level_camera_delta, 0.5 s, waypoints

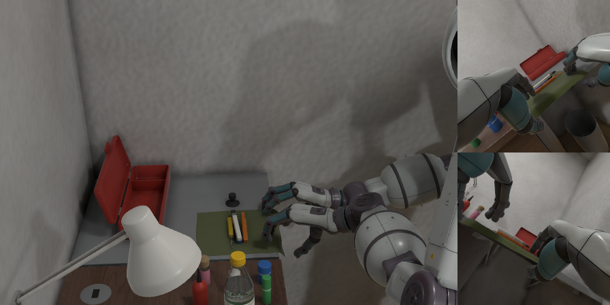R 89 1048 1578, -84 53 -6, -53 -85 -3, 33, tips 21 31 153, 30 85 155, 6 85 154. L 111 1024 1410, -50 86 13, 83 51 -23, 65, tips 21 -15 153, 30 -101 154, 6 -101 154. Base. Camera 1043, -2 47 88, 100 4 0

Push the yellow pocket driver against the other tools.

R500500500500500500499t500500500m500500500 L432457552492483452505t500502500i500498500m500498500 B500500500
